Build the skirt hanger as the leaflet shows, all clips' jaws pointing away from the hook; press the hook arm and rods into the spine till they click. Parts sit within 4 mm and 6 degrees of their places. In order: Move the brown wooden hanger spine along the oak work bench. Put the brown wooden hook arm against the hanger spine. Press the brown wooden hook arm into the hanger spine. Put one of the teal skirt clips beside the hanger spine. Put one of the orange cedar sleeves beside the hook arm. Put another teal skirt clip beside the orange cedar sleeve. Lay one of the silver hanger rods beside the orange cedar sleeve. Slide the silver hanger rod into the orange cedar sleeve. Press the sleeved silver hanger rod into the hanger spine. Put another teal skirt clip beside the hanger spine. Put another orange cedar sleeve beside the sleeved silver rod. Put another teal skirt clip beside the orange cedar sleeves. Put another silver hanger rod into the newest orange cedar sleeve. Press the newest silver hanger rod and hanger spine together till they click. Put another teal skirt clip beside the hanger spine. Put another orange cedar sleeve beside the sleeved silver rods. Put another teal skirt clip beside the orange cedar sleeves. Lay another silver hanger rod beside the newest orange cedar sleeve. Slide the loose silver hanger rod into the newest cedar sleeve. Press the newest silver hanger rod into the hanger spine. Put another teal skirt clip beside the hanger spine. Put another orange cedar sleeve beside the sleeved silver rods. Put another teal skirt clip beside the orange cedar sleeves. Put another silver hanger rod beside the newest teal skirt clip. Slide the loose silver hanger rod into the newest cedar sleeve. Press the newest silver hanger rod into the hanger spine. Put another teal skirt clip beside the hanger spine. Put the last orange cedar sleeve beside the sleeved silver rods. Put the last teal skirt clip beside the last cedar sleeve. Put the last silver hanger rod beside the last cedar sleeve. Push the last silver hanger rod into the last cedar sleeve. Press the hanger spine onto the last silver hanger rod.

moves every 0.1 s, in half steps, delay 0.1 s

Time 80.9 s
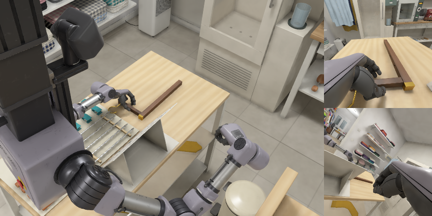C547 R569772468481586547468450580000t515544624i521555626m505551625r489540563l473538556e527773386 L474848581548585477458499409034t515478624i523429626m505429625r489460566l473462561e399794502

L467438534508506512500
L455464551512510518500
L447488564514512524500
L443496566515512526500
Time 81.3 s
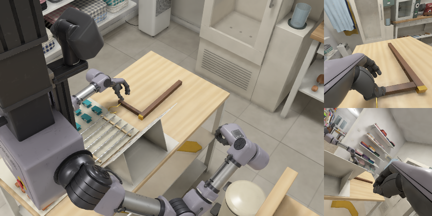C547 R569772468481586547468450580000t515544624i521555626m505551625r489540563l473538556e527773386 L465838591537591481453501412034t515478624i523429626m505429625r489460566l473462560e393792507

L455498551514508522500
L476500525508504512500
hold
hold
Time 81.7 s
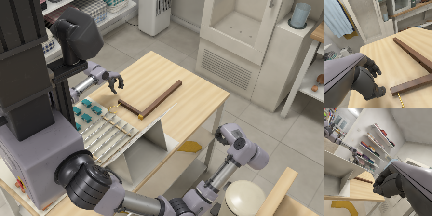C547 R569772468481586547468450580000t515544624i521555626m505551625r489540563l473538556e527773386 L457838600525596487449501414034t515478624i523429626m505429625r489460566l473462560e394787514

hold
hold
B499497500
B496487500
B491472499
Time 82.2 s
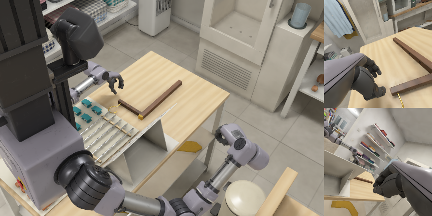C547 R569772468481586547468450580000t515544624i521555626m505551625r489540563l473538556e527773386 L457837599525596487449501414034t515478624i523429626m505429625r489460566l473462560e394787513

B488460498
B487457497
B489464498
B493478499
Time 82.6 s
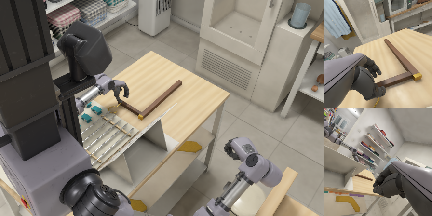C547 R578772450482587546468450581000t515544624i521554626m505551625r489540563l473538556e534773371 L466838582525596486448501415034t515478624i523429626m505429625r489460566l473462560e401787499

hold
hold
hold
hold
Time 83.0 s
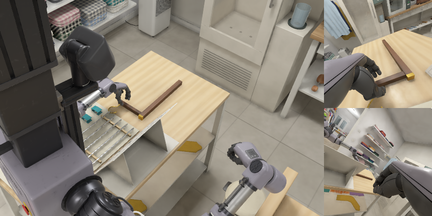C547 R579772447481586547468450580000t515544624i521555626m505551625r489540563l473538556e536773365 L467837580524596487448502415034t515478624i523429626m505429625r489460566l473462560e404787493

hold
hold
hold
hold
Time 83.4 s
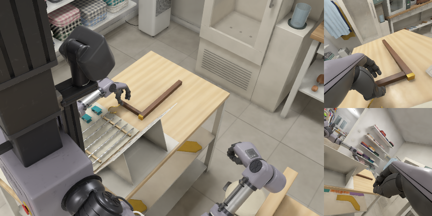C547 R579772447481586547468450580000t515544624i521555626m505551625r489540563l473538556e536773365 L467838579525596487448501415034t515478624i523429626m505429625r489460566l473462560e404787494

hold
hold
B500499500
hold
hold
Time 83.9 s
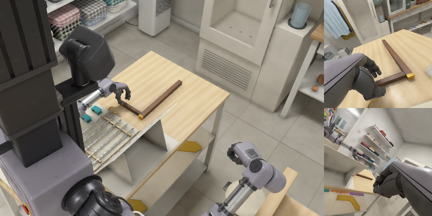C547 R579772447481586547468450580000t515544624i521555626m505551625r489540563l473538556e536773365 L467838579525596487448501415034t515478624i523429626m505429625r489460566l473462560e404787494

hold
hold
hold
hold
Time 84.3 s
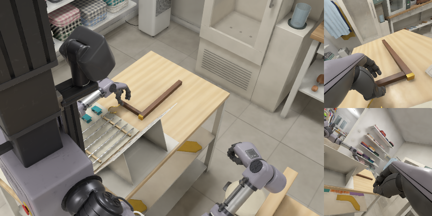C547 R579772447481586547468450580000t515544624i521555626m505551625r489540563l473538556e536773365 L467838579525596487448501415034t515478624i523429626m505429625r489460566l473462560e404787494

hold
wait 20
L532480479502504503500
L563462458504508507500
L579456449504508507500
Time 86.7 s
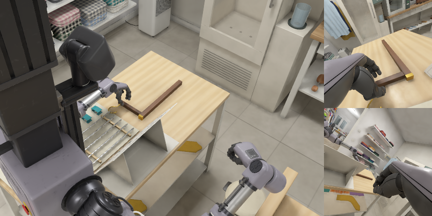C547 R579772447481586547468450580000t515544624i521555626m505551625r489540563l473538556e536773365 L472835576523597487446502416034t515478624i523429626m505429625r489460566l473462560e408788491

L579454449506510508500
L574454453506510508500
L574454453504510507500
L576454451504510507500
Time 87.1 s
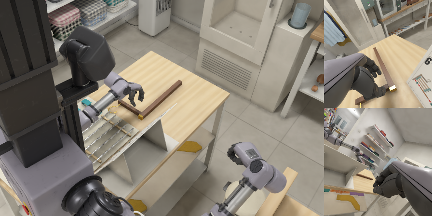C547 R579772447481586547468450580000t515544624i521555626m505551625r489540563l473538556e536773365 L487826567517598490441502419034t515478624i523429626m505429625r489460566l473462560e418789486

L568458454504508507500
L541474472503504505500
L515492490501502502500
hold
